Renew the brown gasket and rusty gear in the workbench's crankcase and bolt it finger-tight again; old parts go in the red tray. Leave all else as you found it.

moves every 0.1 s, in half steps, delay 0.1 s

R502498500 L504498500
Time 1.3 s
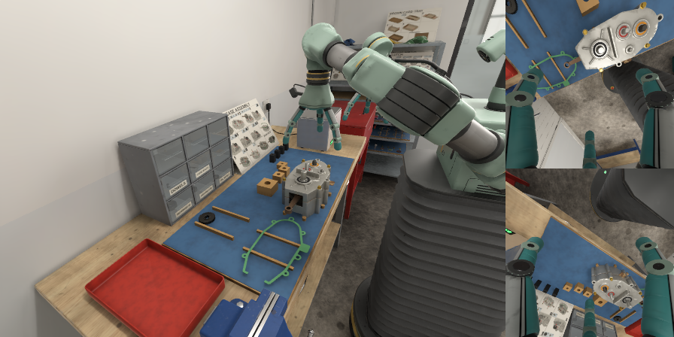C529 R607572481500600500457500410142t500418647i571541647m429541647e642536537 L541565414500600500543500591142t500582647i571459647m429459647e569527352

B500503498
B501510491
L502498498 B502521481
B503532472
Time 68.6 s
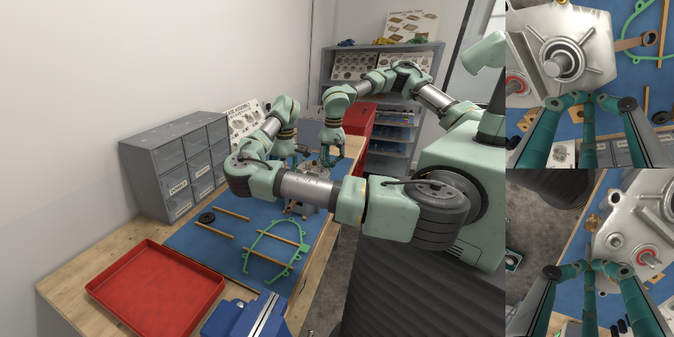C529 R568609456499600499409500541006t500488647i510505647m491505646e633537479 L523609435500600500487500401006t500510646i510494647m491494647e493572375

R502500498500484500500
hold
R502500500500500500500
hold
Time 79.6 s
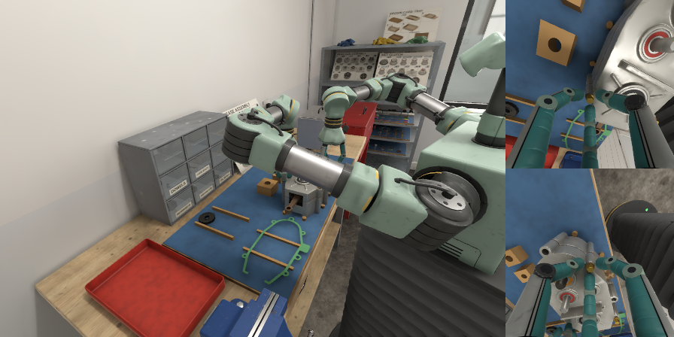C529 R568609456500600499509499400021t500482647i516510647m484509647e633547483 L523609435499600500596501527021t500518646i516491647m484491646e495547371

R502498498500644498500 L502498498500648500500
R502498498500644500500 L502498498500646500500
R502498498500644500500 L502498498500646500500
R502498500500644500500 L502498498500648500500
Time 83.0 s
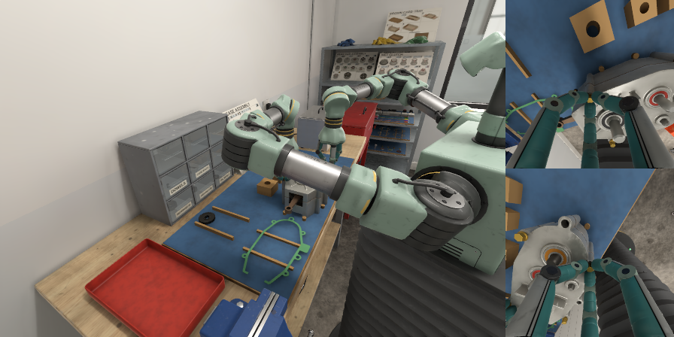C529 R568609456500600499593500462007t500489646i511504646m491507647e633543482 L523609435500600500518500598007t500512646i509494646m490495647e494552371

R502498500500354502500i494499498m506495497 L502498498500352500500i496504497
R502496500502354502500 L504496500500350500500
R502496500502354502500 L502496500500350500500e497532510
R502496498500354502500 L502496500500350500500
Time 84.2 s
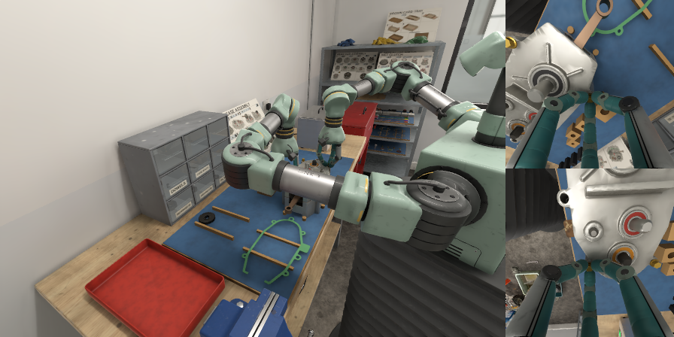C529 R568609456500600499450500587006t500488647i509506647m491505647e634537479 L523608436500600500430500429007t500512646i509494646m490495647e493565373

R502498500500362500500i495498497m505494496 L502498498500358500500
R502498500500402500500 L502498498500400500500
L502498498500446500500
hold
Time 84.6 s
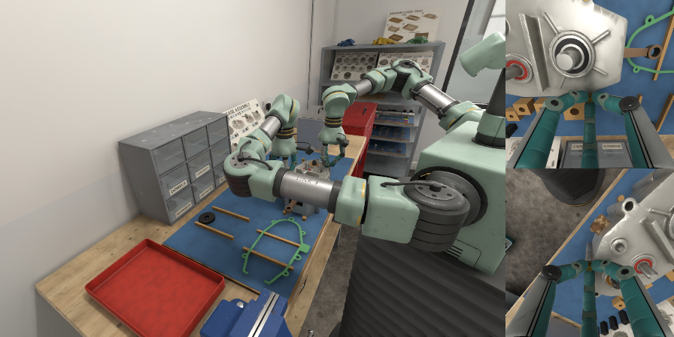C529 R568609456500600499403500525006t500488647i510506647m491504646e633536479 L522608435500600500503500400007t500512646i510495647m491495646e493571375

R504496498500498500500 L504496498t500498499i495504497m504502498
Rm505497498
hold
R502498498 Li496503498m503501499
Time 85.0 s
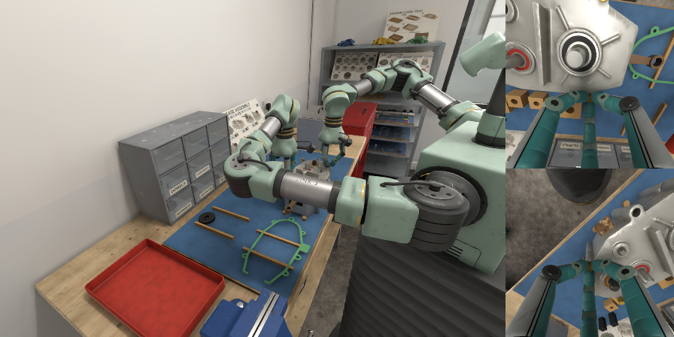C529 R568609456500600500402500518006t500488647i510506647m491504646e633536479 L523608435500600500511500401007t500512646i510495647m491495646e493571375

hold
R502500498t500502499i498498499m503498498 L502498500t500499500i498501499m501500500
Rt500499500i500499500m500500499 L502500500t500501500i499500500m500500499
R502502500t500498500i501501500m499501500 L502502500t500502500i501499500m499499500
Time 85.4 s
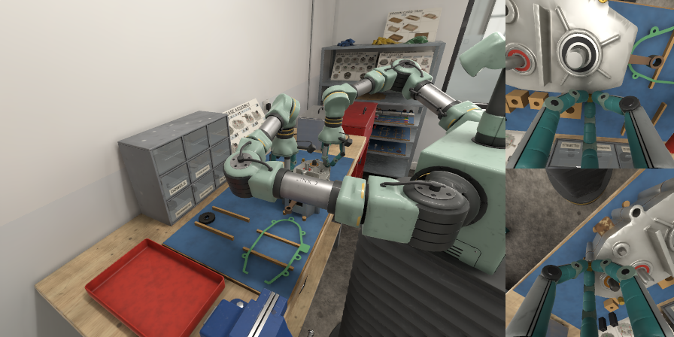C529 R568609456500600500402500519006t500488647i510506647m490504647e633536479 L523608435500600500511500401007t500512646i510495647m490495647e493571375

Rt500497500i502502500m497502500 Lt500503500i503499500m498499500
R502492500500506500500t500496500i503502500m496502500 L502492498500506500500t500504500i504498500m497498500
R502478498500518500500t500495500i505503500m494503500 L502480498500516500500i505497500m495497500
R502458496500538500500m496503500 L502462494500536500500i504497500
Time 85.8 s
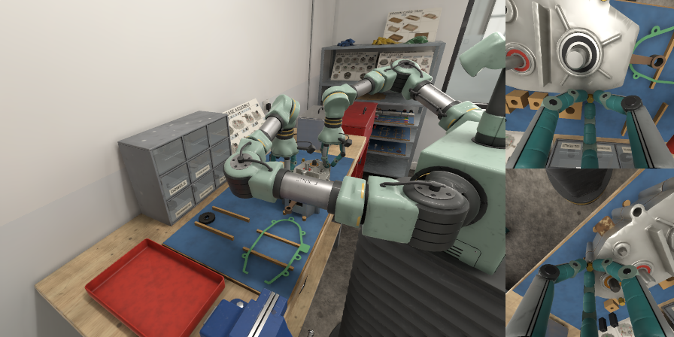C529 R568609456500600499402500519012t500485647i512507647m488506647e633536479 L523609436500600500510500401012t500516646i513494647m488494646e493572375

R500436496500564500500 L500442492500558500500t500501500
R493434490500590500500 L500436472500578500500t500501500
R483446479500614500500 L495444444500590500500i500499500
R474470470500628500500 L493464411500596500500
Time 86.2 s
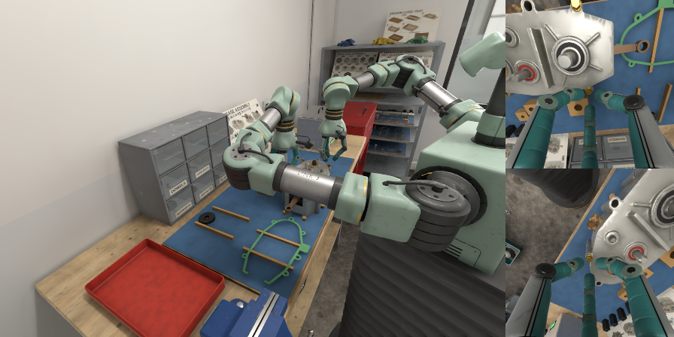C529 R567600456500600499413500549021t500481647i516510647m484509647e634532477 L522601434500600500481500402020t500518646i516491647m484491646e493564374

R466486464500636500500 L488480389500598500500
R462494462500638500500 L487490377500598500500
R462496460500640500500 L487492373500600500500
R464496462500640500500 L489494371500600500500
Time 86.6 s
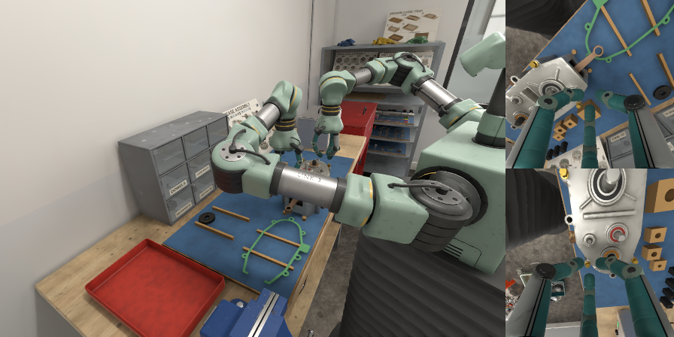C529 R562597450500600499472500596021t500481647i516510647m484509647e628530474 L521597418500600501431500428021t500518646i516491647m484491647e488558359

R466496462500640500500 L489492373498600500500
R466496464500640500500 L491494379498596500500
R466496464500640500500e455498473 L493494387498590500500
R466496464500640500500 L493496407498574500500
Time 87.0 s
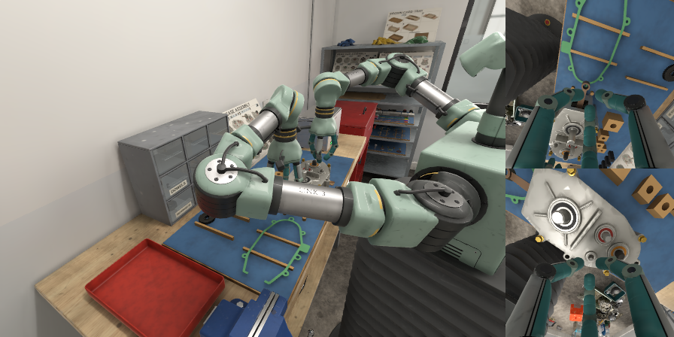C529 R555596444500600500552500586021t500481647i516510647m484509647e621531470 L518596396500600501402500479021t500518646i516491647m484491647e485556337

R466496462500640500500 L496494432500554500500
R464496462500640500500 L498496460500532500500
R464498464500640500500
R466498466500636500500
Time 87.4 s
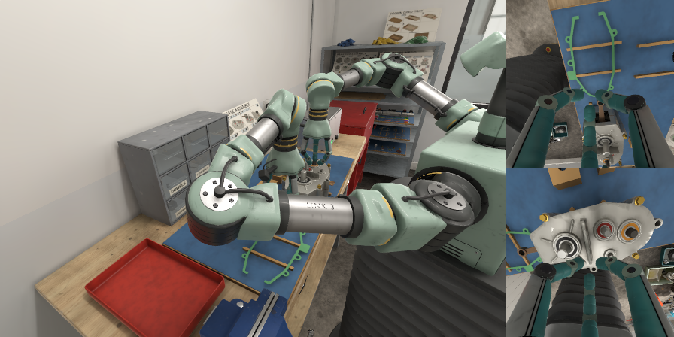C529 R549596437500600500598500520021t500481647i516510647m484509647e614530465 L517595382500600501401500515021t500518646i516491647m484491647e486556323

R470498466500630500500
R476496471500608502500
R483496479500580502500
R491496487500548502500
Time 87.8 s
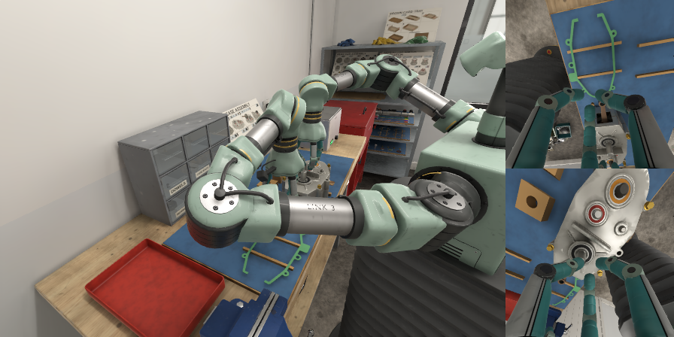C529 R543596432500600500584499446021t500481647i516510647m484509647e607531460 L517596382500600501401500517021t500518646i516491647m484491647e486556322

R496496494500524500500
hold
hold
hold
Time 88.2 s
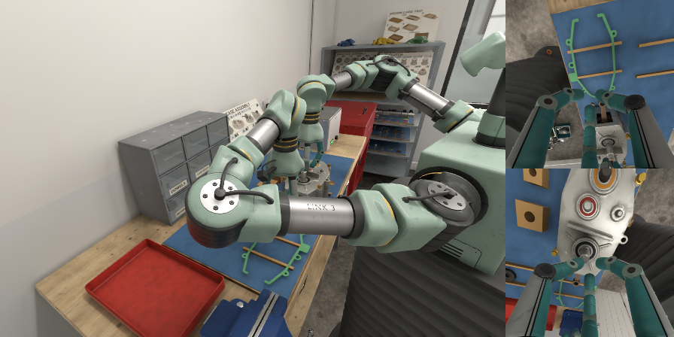C529 R541596430500600500570500429021t500481647i516510647m484509647e606531459 L517596382500600501401500517021t500518646i516491647m484491647e486556322

hold
hold
R506498500
hold
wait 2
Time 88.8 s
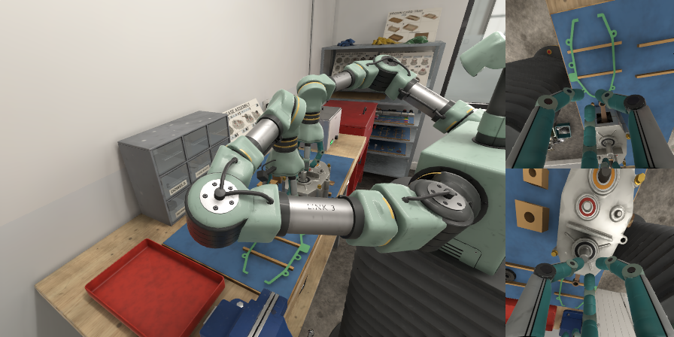C529 R541596430500600500571500429021t500481647i516510647m484509647e606531459 L517596382500600501401500517021t500518646i516491647m484491647e486556322

hold
Rt500495501i504502501m496503501
Rt500472505i524513505m476514505
Rt500439498i553530499m447531499
Rt500426485i569539484m431540484
Rt500440478i558533477m442533477
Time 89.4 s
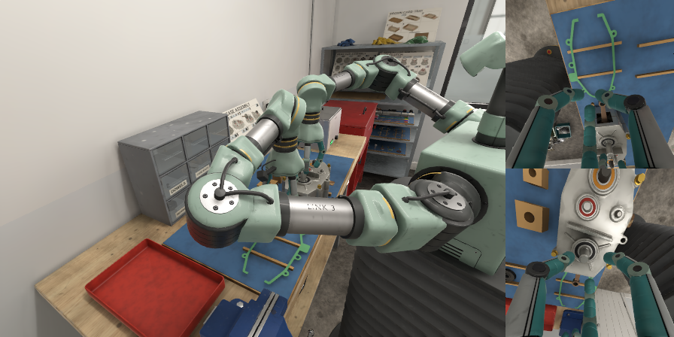C529 R541596430500600500571500429073t500453652i538522652m462522652e606531459 L517596382500600501401500517021t500518646i516491647m484491647e486556322

Rt500466480i534520479
hold
Rt500491493
Rt500493493m499501498
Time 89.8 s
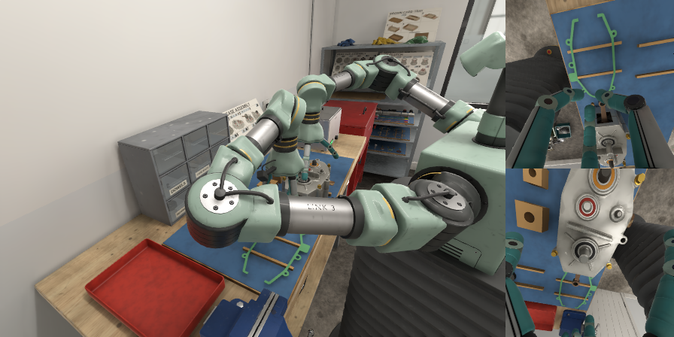C529 R541596430500600500571500429142t500398634i594554630m406554630e606531459 L517596382500600501401500517021t500518646i516491647m484491647e486556322

Lt500497500i501499500m499499500
hold
hold
Lt500497500i502499500m498499500
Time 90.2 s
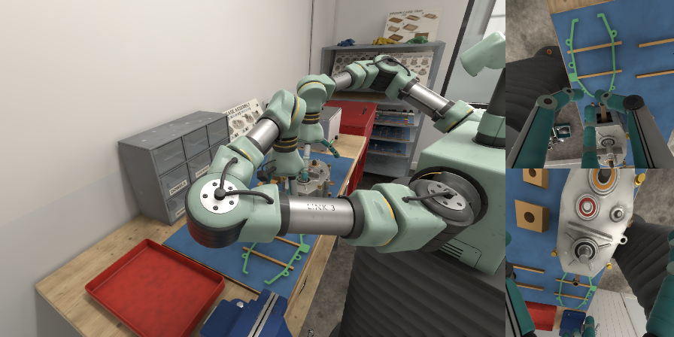C529 R541596430500600500571500429142t500391627i595555629m406554630e606531459 L517596382500600501401500517020t500516646i517490647m484491647e486556322

Lt500497500
hold
Lt500496499i502499500m498499500
Lt500496499
Lt500496499
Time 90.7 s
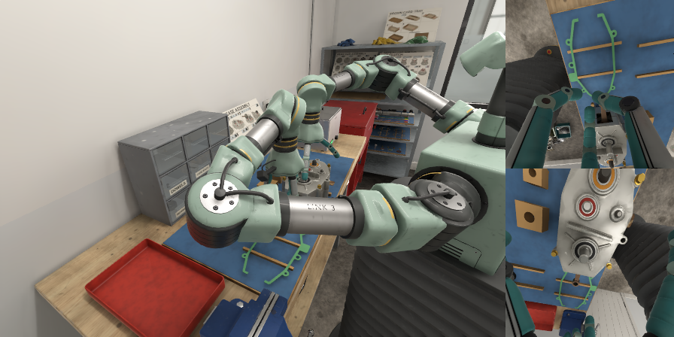C529 R541596430500600500571500429142t500391627i595555629m407554630e606531459 L517596382500600501401500517020t500512646i519489647m482489647e486556322

Lt500496499i502499500m499499500
Lt500496499m499499500
Lt500496498
Lt500496498i502499500m498499500
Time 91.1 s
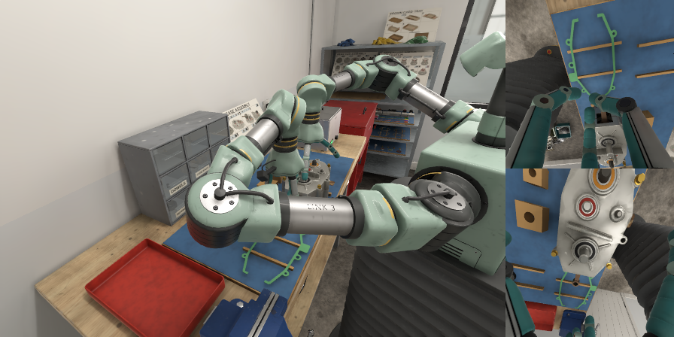C529 R541596430500600500571500429142t500391627i595555629m407554630e606531459 L517596382500600501401500517020t500507645i521488647m480488647e486556322

Lt500496498
R504500500t500507506i493496505m507496505 Lt500496499
R504508500t500512510i488493508m511494508 Lt500496499i502499500m498499500
R504522498t500512509i489493508m511494508 Lt500497499
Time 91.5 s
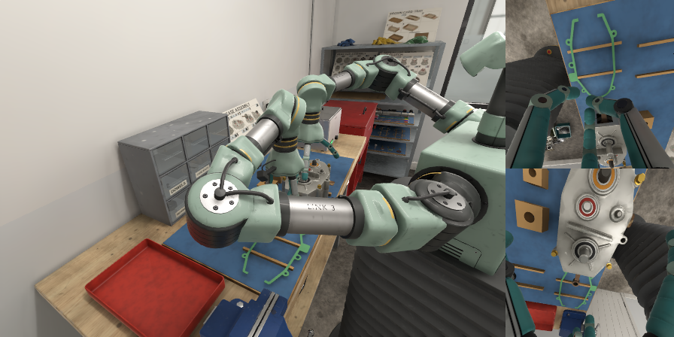C529 R541596430500600500571500429142t500394630i592553631m409552632e606531459 L517596382500600501401500517019t500501643i522487647m479487647e486556322

R502542498t500502501i499499501m501500500 Lt500498499
R502556498t500505503i495497504m505497503 Li502499500m498499500
R502562498t500503503i496498503m502499502
R502558498t500503503 Lt500499499m498499500
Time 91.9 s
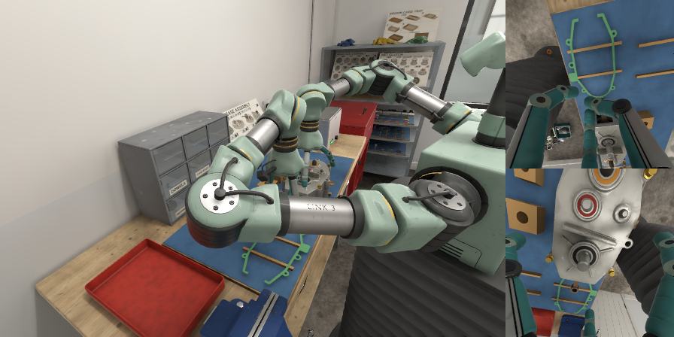C529 R541604430500600500571500429142t500403636i584548637m417548637e605534460 L517596382500600501401500517021t500499642i524486647m477486647e486556322

R502552498t500498499i499500501m500500501 Li502499500m498499500
R502542498t500504502i493496504m507496504 Lm498499500
R504534500t500502501i500500501m501499500 Lt500499499
R504524500 Lt500500499
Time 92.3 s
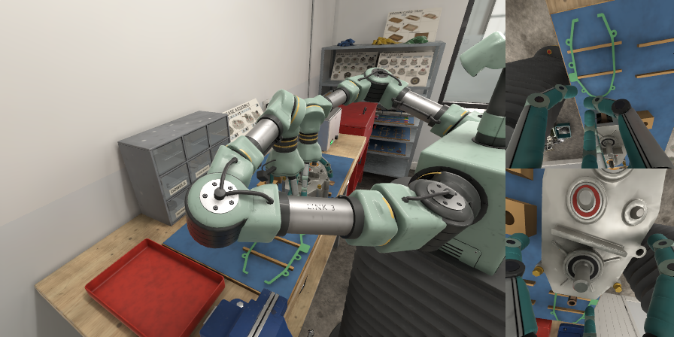C529 R541613430500600500571500429142t500407639i579546641m422545641e603541462 L517596382500600501401500517025t500498641i526485647m475485647e486556322

R504514500i503502498 Lt500502501
Ri501500499m498501499 Lt500502501
Lt500501500
Lt500501500
Lt500500499
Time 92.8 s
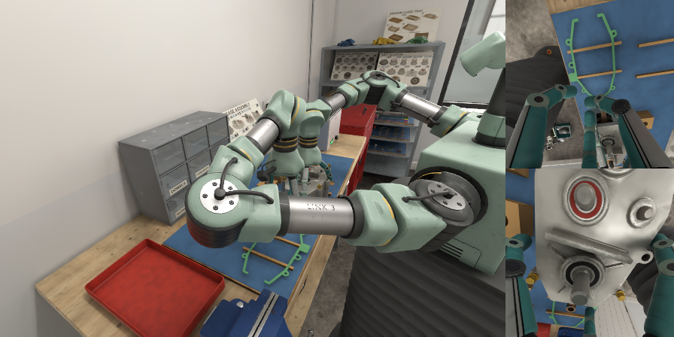C529 R541615430500600500571500429142t500406639i582547639m418547639e602542463 L517596382500600501401500517024t500500641i526485647m474485647e486556322

Rt500505504i494497504m505497504 Lt500499499
Rt500511507i489494507m510494507
Rt500511507m510494507 Lt500498499
Rt500510504i502501499m510494505 Lt500498499
Rt500500499m510495502 Lt500499499
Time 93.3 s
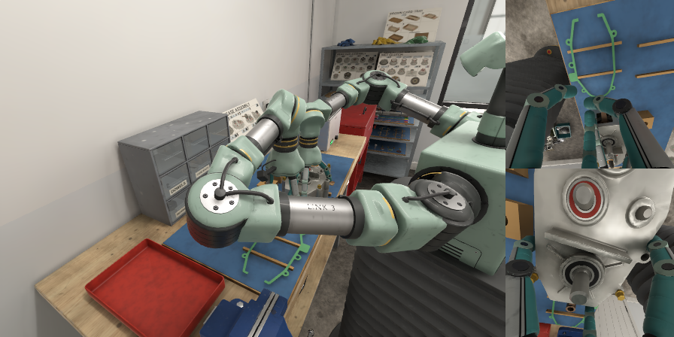C529 R541615430500600500570500429142t500415645i577545643m426543645e602542463 L517596382500600501401500517025t500498640i526485647m474485647e486556322

Rt500495497m510494501 Lt500501500
Rt500496498i499498501m505497500
Rt500501501i493495504m503498502 Lt500501500
Rt500507503i488493506m508496504
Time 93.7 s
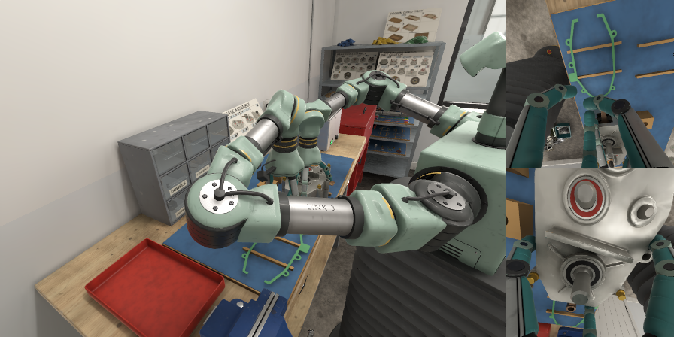C529 R541616430500600500571500429142t500413643i580547641m434538646e602542463 L517596382500600501401500517025t500498639i526485647m474485647e486556322

Rt500508503i487492506m510495504 Lt500499499
Ri489493505
Rm511495503 Lt500499499
Lt500499499
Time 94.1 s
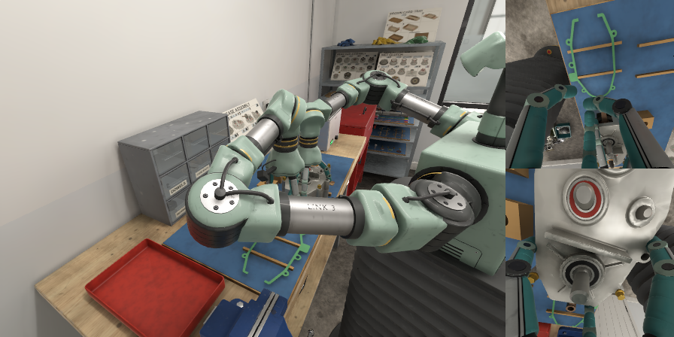C529 R541615430500600500571500429142t500417645i576545642m433537647e602542463 L517596382500600501401500517026t500497638i526485647m474485647e486556322

hold
Lt500501500
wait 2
Rt500508503i486491506m516492504
R504496500t500520505i470482509m532483504
Rt500533506i453473508m549473500
Rt500534506i452472507m550473499
Ri452472507m550473499
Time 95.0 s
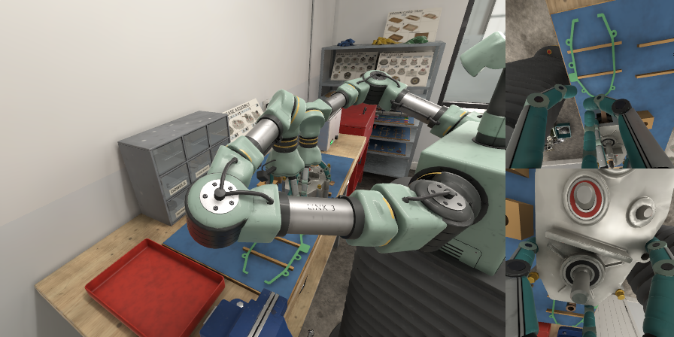C529 R541615430500600499571500429142t500419646i575544643m435536648e602542463 L517596382500600501401500517025t500498638i526485647m474485647e486556322

Rm550473498
Lt500499499
hold
R504498498500502500500
Lt500499499
hold
Lt500499499
R504494498502500500500 Lt500499499
R502492498504500502500 Lt500499499
R502490498t499533505m550474498 Lt500499499
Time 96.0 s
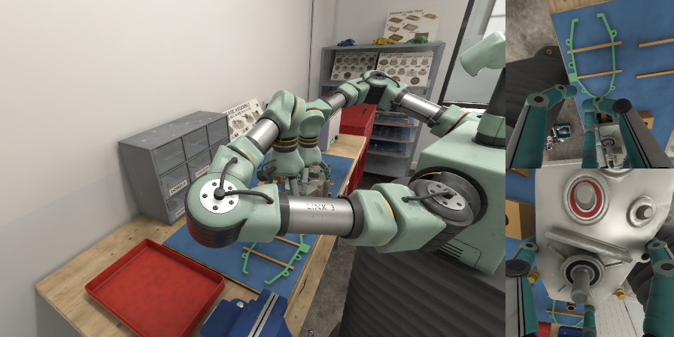C529 R541615430500600499571500429142t500419646i575544643m435536648e602542463 L517596382500600501401500517027t500496635i526485647m474485647e486556322

R502488498
R504486500 Lt500501500
R504484498
R504482498
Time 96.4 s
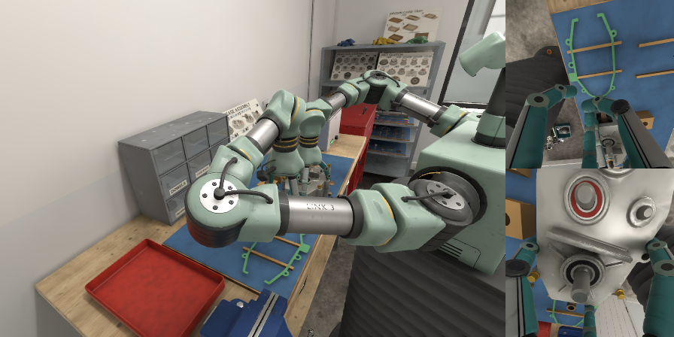C529 R541615430499600500571501429142t500419646i575545643m435537648e603542463 L517596382500600501401500517027t500495635i526485647m474485647e486556322

R504482498
hold
R504484498
R502484498t499533505m551474498
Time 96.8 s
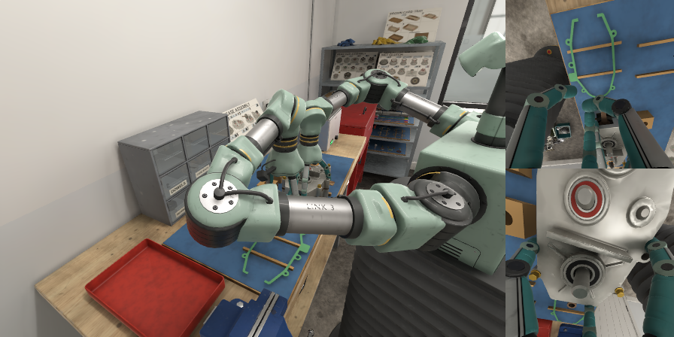C529 R541614430498600499571501429142t500419646i574545643m435537648e603541463 L517596382500600501401500517027t500496635i526485647m474485647e486556322

R502484498
R504478498506502498500 Lt500499499
R504478498
hold
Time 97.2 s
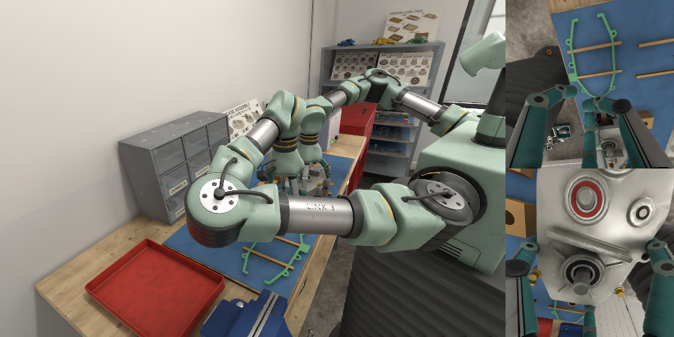C529 R541613430498600499570501429142t500419646i575545643m435537648e603541463 L517596382500600501401500517027t500496635i526485647m474485647e486556322

R504486498506500498500 Lt500499499
hold
Lt500499499
Lt500499499
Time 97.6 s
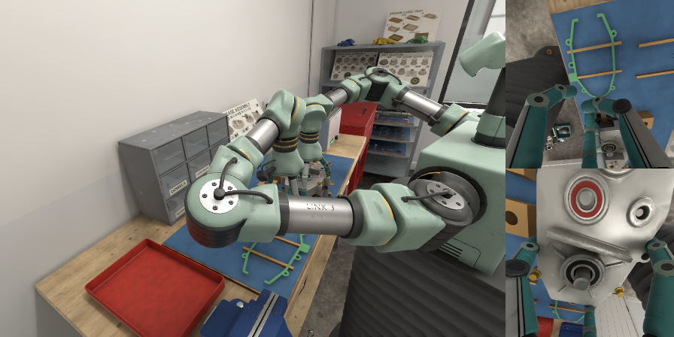C529 R541611430498600500570501429142t500419646i575545643m435537648e603539462 L517596382500600501401500517028t500494633i526485647m474485647e486556322

R504490498506500496500t499532505i452472507m552475498
R504482498 Lt500499499
R504470498 Lt500499499
R504460498504500496500
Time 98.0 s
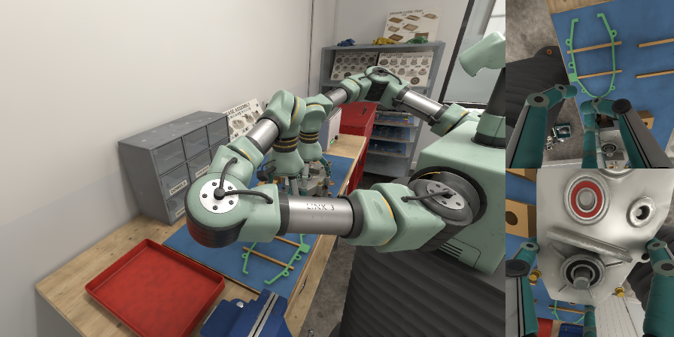C529 R541611430499600501570501429142t500419646i575544643m435537648e603539462 L517596382500600501401500517029t500493632i526485647m474485647e486556322

R504452498 Lt500501500
R504448498504500496500t499532505m551475498 L506496498t500502501
R504440498t499532505
R504430500506500496500t499532505 Lt500501500
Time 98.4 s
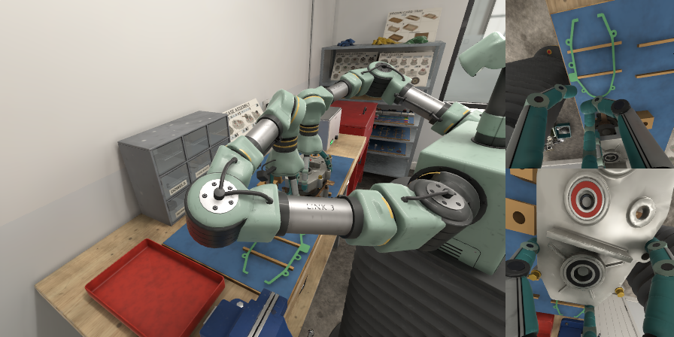C529 R541604430501600501570500429142t500419646i575545643m435537648e604535460 L517596382500600501401500517028t500494632i526485647m474485647e486556322

R506422504t499532505
R521432523t499532505
R535448546t499532505 Lt500499499
R554470575t499532505i451473506
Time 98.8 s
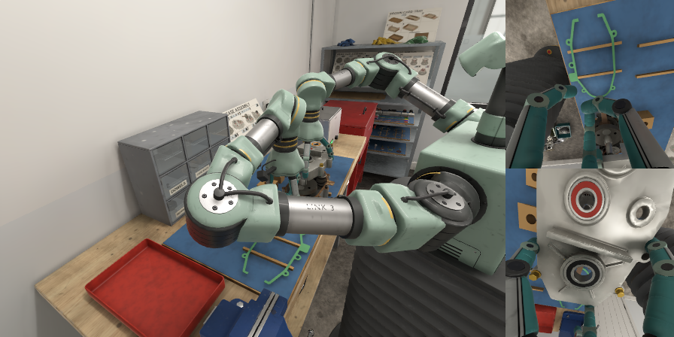C529 R542593432501600502571500429142t500419646i575545643m435537648e606529458 L517596382500600501401500517028t500495632i526485647m474485647e486556322

R565484594t499532505
R570490604t499532505m551476498 Lt500499499
R570492604t498532505
R570490602t498532505 Lt500499499
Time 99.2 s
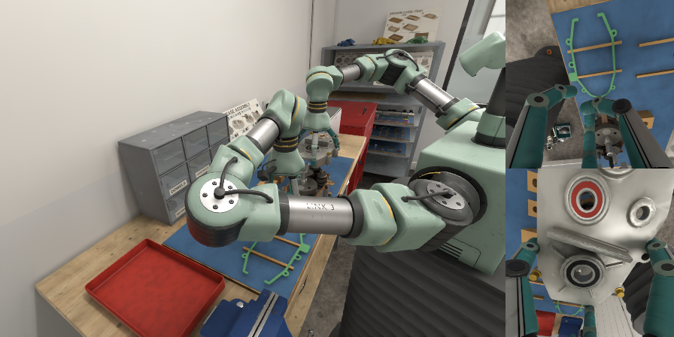C529 R552592448501600501570500429142t500419646i574545643m435537648e617527466 L517596382500600501401500517029t500493631i526485647m474485647e486556322

R570490600t498532505 Lt500499499
R570490602t498532505
R570490602t498532505 L504498500500502502500
R570490604t498532505 L512498507
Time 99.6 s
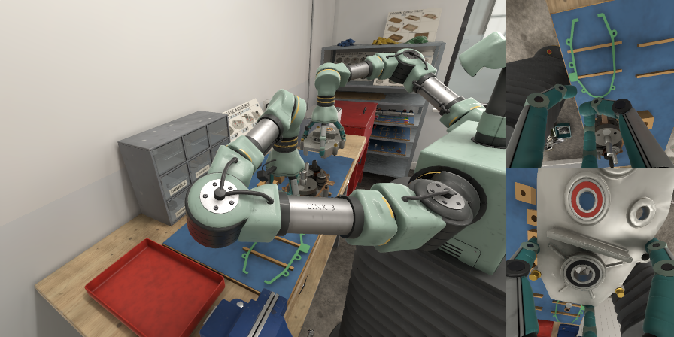C529 R564592466501600501571500429142t500419646i574545643m435537648e631528474 L517596382500600501401500517029t500492629i526485647m474485647e486556322

R570492602t498532505 L521500517500504504500t500500501
R567500596t498532505 L538504536502506508500
R561512586504500498500t498532505 L553508555503510512500t500501500
R548530571t498532505 L566510570505512514500t500502501
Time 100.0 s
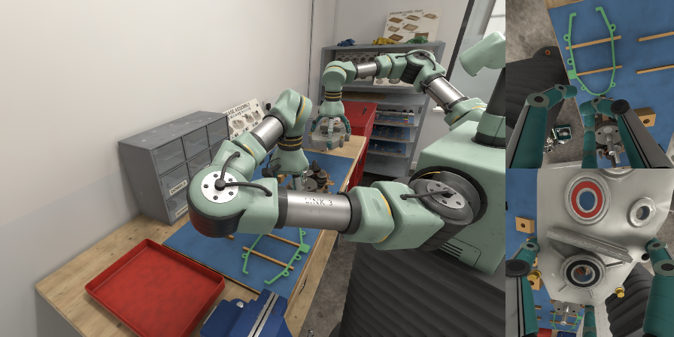C529 R575592483501600501570500429142t500419646i574545643m435537648e644530478 L520596386497600501402497520029t500492630i526485647m474485647e485556326

R539546556t498532505 L570510576507514514500
R528562540t498532505 L572510576507514514500t500501500
R520572529t498532505m552477498 L572512574507514514500
R517582521t498531505 L574510574505514514500
